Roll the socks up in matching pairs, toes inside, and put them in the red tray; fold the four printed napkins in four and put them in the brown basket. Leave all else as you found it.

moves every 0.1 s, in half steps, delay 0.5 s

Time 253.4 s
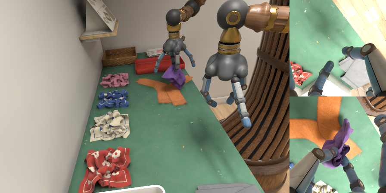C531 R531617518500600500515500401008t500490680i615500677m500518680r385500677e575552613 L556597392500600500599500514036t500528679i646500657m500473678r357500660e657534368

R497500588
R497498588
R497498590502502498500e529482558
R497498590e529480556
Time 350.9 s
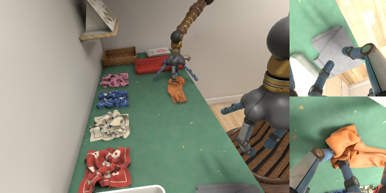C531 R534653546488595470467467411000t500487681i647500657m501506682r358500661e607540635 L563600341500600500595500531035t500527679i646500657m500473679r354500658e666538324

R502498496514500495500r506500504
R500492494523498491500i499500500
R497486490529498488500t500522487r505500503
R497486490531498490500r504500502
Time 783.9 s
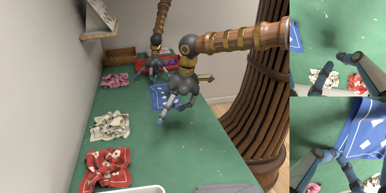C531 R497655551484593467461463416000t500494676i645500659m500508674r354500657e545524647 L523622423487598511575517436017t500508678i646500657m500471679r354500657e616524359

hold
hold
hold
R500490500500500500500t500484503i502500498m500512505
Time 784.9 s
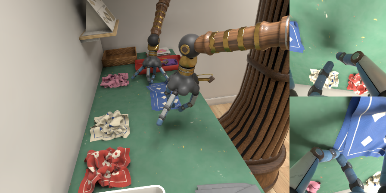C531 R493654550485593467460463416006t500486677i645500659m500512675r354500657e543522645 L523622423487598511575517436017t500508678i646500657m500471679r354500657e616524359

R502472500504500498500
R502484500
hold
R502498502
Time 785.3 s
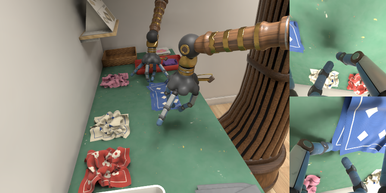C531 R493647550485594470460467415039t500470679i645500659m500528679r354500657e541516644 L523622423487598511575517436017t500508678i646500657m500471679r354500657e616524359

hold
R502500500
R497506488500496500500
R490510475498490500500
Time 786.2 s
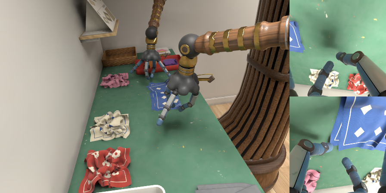C531 R492644548487595471461469413039t500471679i645500659m500529679r354500657e539514641 L523622423487598511575517436017t500508678i646500657m500471679r354500657e616524359

R490512471498490500500e488520465
R495512482498494500500e495516478
R500510496
R500508504
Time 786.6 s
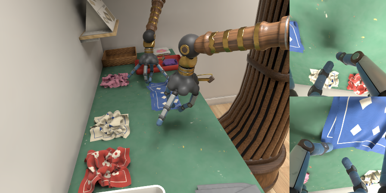C531 R489647540490595469469467411039t500471679i645500659m500529679r354500657e536518635 L523622423487599511575517436017t500508678i646500657m500471679r354500657e616524359

R502508504
R502510502
R504510502
R504504508
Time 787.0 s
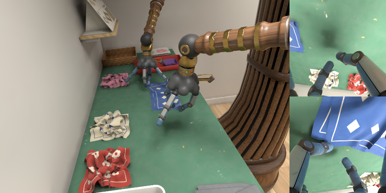C531 R487650535492594468475466409039t500471679i645500659m500529679r354500657e534520630 L523622423487598511575517436017t500508678i646500657m500471679r354500657e616524359

R507502514
R507500520
R507500520t500497501
R507500520t500496502
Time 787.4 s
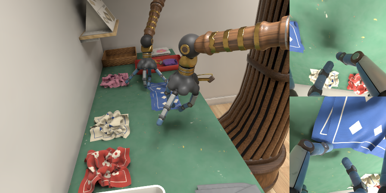C531 R487653535491594467475466409038t500471679i645500659m500529679r354500657e535522630 L523622423487598511575517436017t500508678i646500657m500471679r354500657e616524359

R507500518
R507500520t500495502e502496508
R507500518t500495502
R505500512
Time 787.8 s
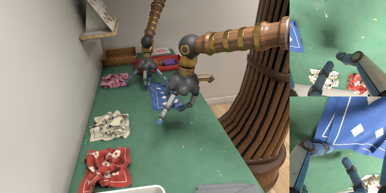C531 R488653538491594467475466409036t500473678i645500659m500529679r354500657e536522632 L523622423487598511575517436017t500508678i646500657m500471679r354500657e616524359

Rt500494503
hold
Rt500494503
R502498502 Lt500512501m500507500
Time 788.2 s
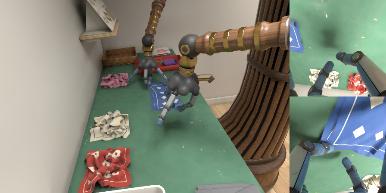C531 R489653542491594467475466409036t500473678i645500659m500529679r354500657e537521635 L523622423487598511575517436017t500508678i646500657m500471679r354500657e616524359

R502488502502500500500t500493503 Lt500519501m500501500
R502474504 Lt500518501
R500466502504500500500t500498500 Lt500510500
R500466504504502498500t500503498 L502498506
R500474504504510498500t500504498e489478491 L507504524500492500500
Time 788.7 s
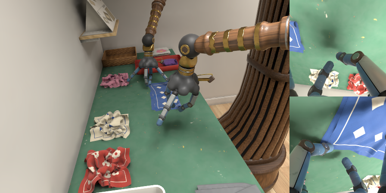C531 R489653542491594468475466409037t500472679i645500659m500529679r354500657e537520635 L523622423487598511575517436018t500508678i646500657m500471679r354500657e616524359

R497482508506518496500t500504499 L511510545500486500500
R497486508506522496500 L511512555498484500500
R495486508506522496500 L511512555498482498500
R495486508508522496500 L511512553500482498500
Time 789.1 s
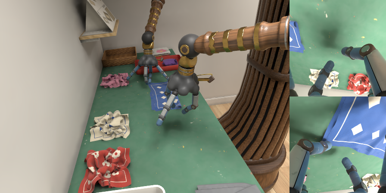C531 R489647543492595470475469408043t500466681i645500659m500529679r354500657e536516636 L523622423487598511575517436036t500527679i646500657m500472679r354500657e616524359

R495486508508522496500 L511512553500484500500
R496486506506522496500 L511512553500484500500e475532522
R497486508506522496500 L513512553498484498500e471530522
R495486508506522496500 L511514555498484498500e472536526
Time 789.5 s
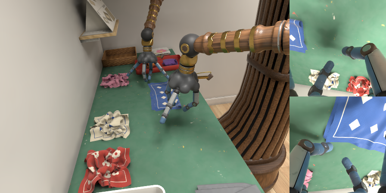C531 R488644544491596475461473412038t500471679i645500659m500529679r354500657e535512635 L525625432486599509581517444036t500528679i646500657m500472679r354500657e613530362

R495486508506522496500 L511514553500484500500e476536528
R495486508508522496500 L511512553500484500500e478538529
R495486508508522498500 L513512553500484500500e478540531
R497486508506522498500 L513512553498482500500
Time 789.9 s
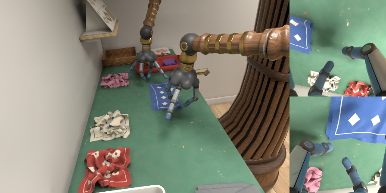C531 R487641546490598481446479419038t500471679i645500659m500529679r354500657e533510634 L527628443486599508588516455036t500528679i646500657m500472679r354500657e608538367

R497486508506522496500 L511512553498482498500
R495486508506522496500e491492483 L511512553500484498500
R495488508506520496500e491488483 L511512549500486500500
R498492504504512498500e493500484 L508506530500490500500
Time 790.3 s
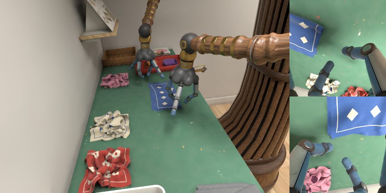C531 R485638548491599488432485428038t500471679i645500659m500529679r354500657e532508631 L529631455486599505593515467036t500528679i646500657m500472679r354500657e604546372

L503502512
hold
L502498500
hold
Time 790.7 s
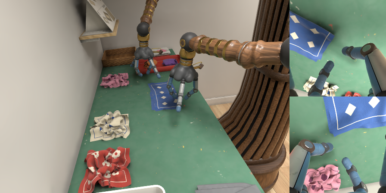C531 R483635550492599494420490441038t500471679i645500659m500529679r354500657e531505629 L532634466487599503597514479036t500528679i646500657m500472679r354500657e600555380

hold
R502498502
L502500498
hold
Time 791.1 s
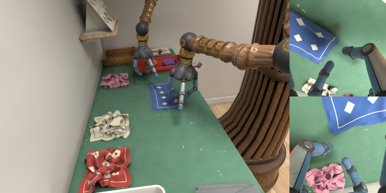C531 R483635550493600495418491443038t500471679i645500659m500529679r354500657e530505629 L532635469487599503597514482036t500528679i646500657m500472679r354500657e600556381

L502498500
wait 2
Ri504500496r497500497
Ri494500505r510500509
Ri490500508r510500509
Ri490500508r510500508
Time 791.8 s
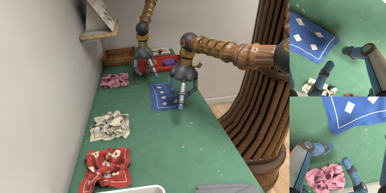C531 R483635550493600495418491443038t500471679i645500659m500529679r354500657e530505629 L532635469487599503597514482036t500528679i646500657m500472679r354500657e600555381

Ri489500508r511500508
Ri489500507r511500508
Ri489500507r511500507
Ri488500507r512500507
Ri488500506r512500506
Ri488500506r512500506
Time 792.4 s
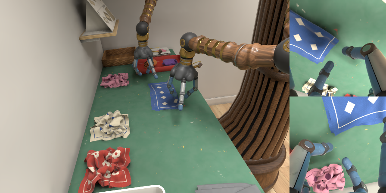C531 R483635550493600495418491443038t500471679i632500669m500529679r365500667e530505629 L532635468487599503597514482036t500528679i646500657m500472679r354500657e600555381

Ri488500505r512500505
Ri487500505r512500505
Ri487500505r513500505
Ri487500504r513500504
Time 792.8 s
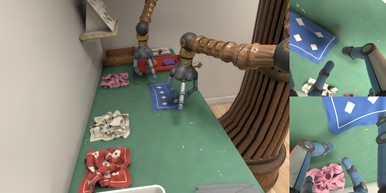C531 R483635550493600495418491443038t500471679i619500677m500529679r380500677e530505629 L532635468487599503597514482036t500528679i646500657m500472679r354500657e600555381

Ri487500504r513500504
Ri487500503r513500503
Ri487500503r513500503
Ri487500502r513500502
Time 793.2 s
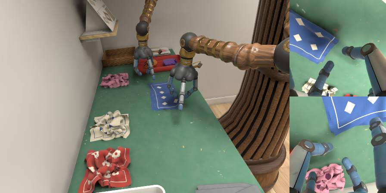C531 R483635550493600495418491443038t500471679i603500684m500529679r395500683e530505629 L532635469487599503597514482036t500528679i646500657m500472679r354500657e600555381

Ri487500502r513500502
Ri487500501r513500501
Ri487500501r513500501
Ri487500500r513500500
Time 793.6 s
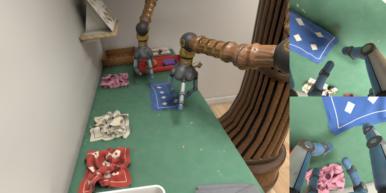C531 R483635550493600495418491443038t500471679i588500689m500529679r411500688e530505629 L532635469487599503597514482036t500528679i646500657m500472679r354500657e600555381

Ri487500500r513500500
Ri487500500r513500500
Ri487500499r513500499
Ri487500499r513500499
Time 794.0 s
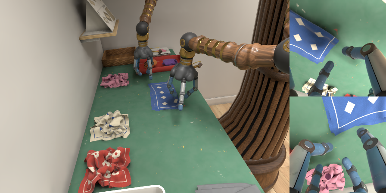C531 R483635550493600495418491443038t500471679i572500691m500529679r427500690e530505629 L532635469487599503597514482036t500528679i646500657m500472679r354500657e600555381

Ri487500498r513500498
Ri487500498r513500498
Ri487500497r513500497
Ri487500497r513500497
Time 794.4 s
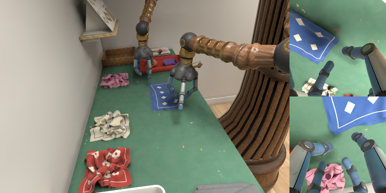C531 R483635550493600495418491443038t500471679i556500691m500529679r443500690e530505629 L532635469487599503597514482036t500528679i646500657m500472679r354500657e600555381

Ri487500496r513500496
Ri488500496r512500496
R502498500t500504500i515500503m500498500r484500503 L502500504
R500498498500506498500t500503499i584500496m500498499r413500494 L501504524500496498500
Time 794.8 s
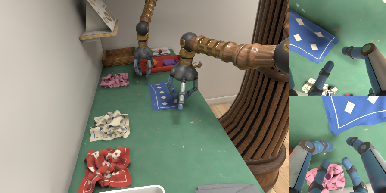C531 R483635550493600495418491443038t500471679i540500689m500529679r458500688e530505629 L532635469487599503597514482036t500528679i646500657m500472679r354500657e600555381

R500498498502512498500t500509496i614500475m500489495r387500476 L501510550500492496500
R498500498502516496500t500502500i594500467m500497500r408500468 L500512564500490496500
R498500496502516496500t500505498i547500474m500493497r457500475 L502512564498488494500
R500498496502514498500t500498502i518500486m500504503r485500488 L502512564500488494500
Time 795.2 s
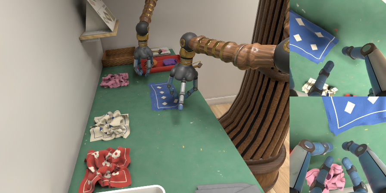C531 R483635550493600495418491443038t500471679i526500685m500529679r473500684e530505629 L532635469487599503597514482036t500528679i646500657m500472679r354500657e600556381

R500498496502514498500t500498501m500502502 L502512564500490496500e463528554
R500498496502516496500r497500497 L502512562500490496500e465526554
R500498496502516496500i504500496 L502512562500490496500e469526556
R498498496502514498500i505500496 L502512562500488496500e474526558
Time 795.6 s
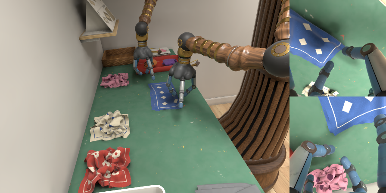C531 R483635550495600497413494451026t500478678i636500666m500523677r363500665e530506627 L532637479490599502599511488036t500528679i646500657m500472679r354500657e593563391

R498498496502514498500 L502514562500488496500e474524560
R498498496502514496500 L502514562500490494500e476522560
R500498496502514496500i501500499 L500512560502490496500e477520557
R502498500500512498500 L501516544
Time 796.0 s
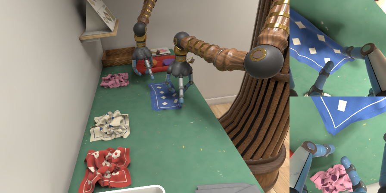C531 R482635549497600499408497462029t500476679i642500661m500525679r355500658e529507625 L532640493494600500600506497036t500528679i646500657m500472679r354500657e587569403

R506498504500510500500 L501524524500498500500
R508498507500508502500e500494502 L501524514
R508498507500506502500e500496502 L501524512
R508498507500506500500 L503526514
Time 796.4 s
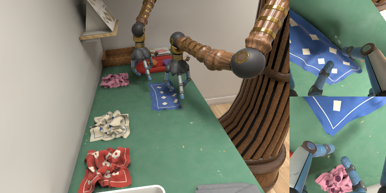C531 R481635548500600500404500472029t500476679i646500657m500525679r354500657e528508623 L532643507499600499600501506036t500528679i646500657m500472679r354500657e581574416

R510498507500508498500 L501526514
R506498506 L501518510
L500512502
L502508500
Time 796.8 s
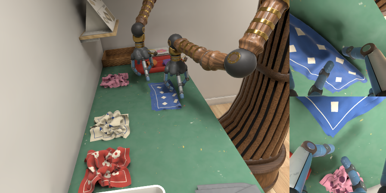C531 R482635549500600500402500479029t500476679i646500657m500525679r354500657e529507624 L532649512500600499600500508036t500528679i646500657m500472679r354500657e581576421

L502508498
hold
hold
hold
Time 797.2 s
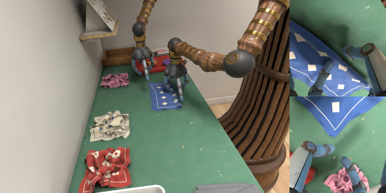C531 R483635550500600500401500483029t500476679i646500657m500525679r354500657e529507625 L532654515500600499600500508036t500528679i646500657m500472679r354500657e581577423

hold
R502498498
Lm501500501
R502498498
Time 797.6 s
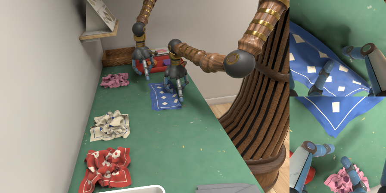C531 R483635550501600500401500483029t500476679i646500657m500525679r354500657e529507625 L532655515499600500600501507036t500528679i646500657m500472679r354500657e581578423

hold
hold
Lt500493501
Lt500492500
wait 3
Lm500499500
hold
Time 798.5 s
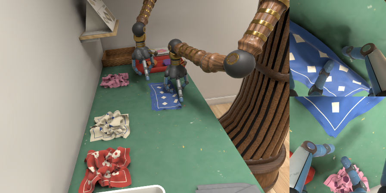C531 R483635550501600500401500483029t500476679i646500657m500525679r354500657e529508625 L532655515499600500600501507034t500526680i646500657m500472679r354500657e581578423

hold
hold
hold
hold
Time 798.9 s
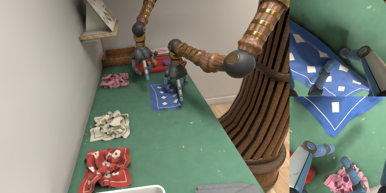C531 R483635550501600500401500483029t500476679i646500657m500525679r354500657e529508625 L532655515499600500600501507028t500520679i646500657m500473679r354500657e581578423

L502500500
hold
hold
L502498498
hold
Lt500499500
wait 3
Lt500492499
hold
Lt500492499
Lt500492498
hold
hold
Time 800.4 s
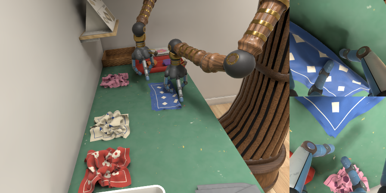C531 R483635550501600500401500483029t500476679i646500657m500525679r354500657e529507625 L532655515499600500600501508025t500517679i646500657m500473679r354500657e582578423

hold
hold
hold
L500502500500500506500
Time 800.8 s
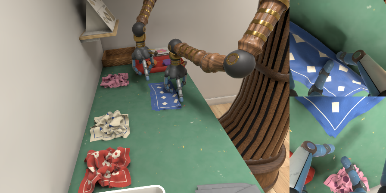C531 R483635550501600500401500483029t500476679i646500657m500525679r354500657e529507625 L532655515499600500600501508015t500507677i646500657m500473679r354500657e582578423

L500504500499500512500
hold
hold
hold
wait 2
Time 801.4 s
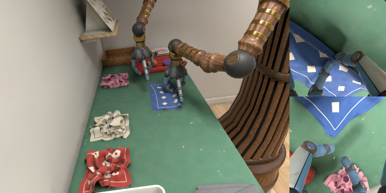C531 R483635550501600500401501483029t500476679i646500657m500525679r354500657e529508625 L531655515496600499600504508013t500505676i646500657m500473678r354500657e582578423

Lt500496497m500505500
Lm500510496
Lm500510496
Lm500511495
Lm500509496
Lm500509496
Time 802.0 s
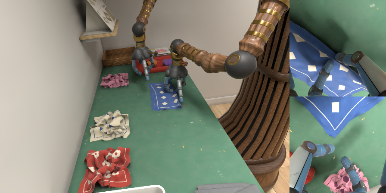C531 R483635550501600500401501483029t500476679i646500657m500525679r354500657e529508625 L531655515494600499600506508011t500505676i646500657m500474678r354500657e583578422

Lm500509495
Lm500510495
hold
hold
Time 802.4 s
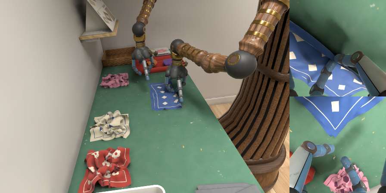C531 R483635550501600500401501483029t500476679i646500657m500525679r354500657e529508625 L531655515494600499600506507000t500503674i646500657m500484675r354500657e583578423

Lm500510494
Rt500499500 L500496500500500506500
L498492500499500516500
L498490498499500524500e505496486
L498488498498500526500m500510494
L498488498498500526500
L498488500497500524500
R503500492 L498492498497500524500
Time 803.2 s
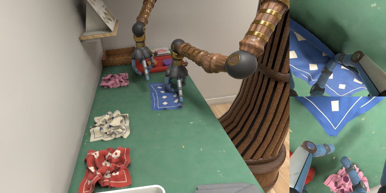C531 R483635550501600500401501483030t500475679i646500657m500525679r354500657e529508625 L531655515489599499599511508000t500504674i646500657m500484675r354500657e583578422

R507504476500504502500 L500496498498500526500
R510506465 L500498498498500528500m500510494
R512506463500504500500 L502498500498500528500
R510506463500506500500e490510465 L502498500498500528500
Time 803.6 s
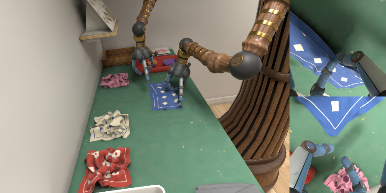C531 R483635550501600500401500483030t500475679i646500657m500525679r354500657e529508625 L529652515470595497595530507000t500504675i646500657m500485675r354500657e585578419

R510508463 L502498500498500528500
R510508463500504500500 L502498500498500528500m500510494
R510508465500506500500 L502500500498500528500e498502502
R510506465 L500498500496500528500
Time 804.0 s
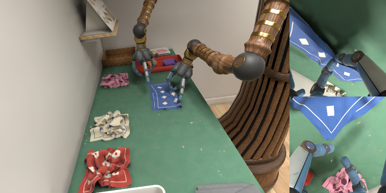C531 R485636544500600500401500486030t500475679i646500657m500525679r354500657e528510621 L528651514451587496587549507000t500504675i646500657m500485675r354500657e588578417

R510508465500504500500 L500498500496500528500m500510494
R512510465e494512466 L502498500499500520500
R516512467 L502500500501500510500
R518514469500500500500
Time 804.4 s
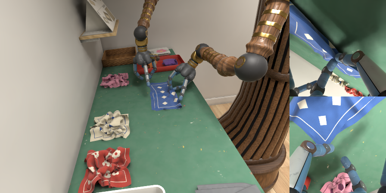C531 R486638536500600500401500490030t500475679i646500657m500525679r354500657e526512614 L527651514434575495575566506000t500505675i646500657m500486675r354500657e589579417

R520516469500500498500
R518514469500500498500 L502498500
R518514469500500498500 Lm500509495
R520516469e500518468
